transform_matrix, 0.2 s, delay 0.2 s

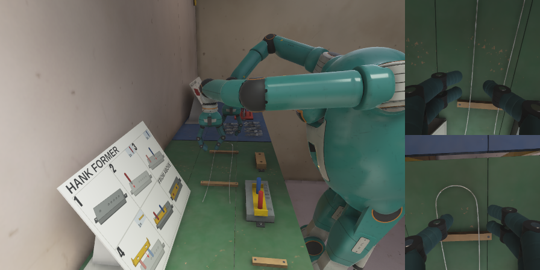R 440 -300 83, 0 0 -100, -100 -1 0, 44, tips 0 -34 150, 12 27 149, -12 26 149. L 512 -31 110, -1 1 -100, -100 -4 1, 26, tips 0 22 145, 12 -21 147, -12 -21 147. Base. Camera 404 908 494, 14 -93 -33, -99 -14 -3
right matrix: 0.011 -1.000 0.003 0.440 -1.000 -0.011 0.002 -0.300 -0.002 -0.004 -1.000 0.083; gripper: 0.044; thumb: 0.000 -0.034 0.150; index: 0.012 0.027 0.149; middle: -0.012 0.026 0.149
left matrix: 0.040 -0.999 -0.008 0.512 -0.999 -0.040 0.007 -0.031 -0.007 0.008 -1.000 0.110; gripper: 0.026; thumb: 0.000 0.022 0.145; index: 0.012 -0.021 0.147; middle: -0.012 -0.021 0.147
base: 0.000 0.000 0.000

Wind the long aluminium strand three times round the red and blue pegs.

right matrix: 0.011 -1.000 0.004 0.440 -1.000 -0.011 0.003 -0.300 -0.003 -0.004 -1.000 0.083; gripper: 0.034; thumb: 0.000 -0.026 0.147; index: 0.012 0.023 0.147; middle: -0.012 0.023 0.146
left matrix: 0.014 -1.000 0.000 0.518 -1.000 -0.014 0.007 -0.040 -0.007 -0.001 -1.000 0.074; gripper: 0.027; thumb: 0.000 0.023 0.146
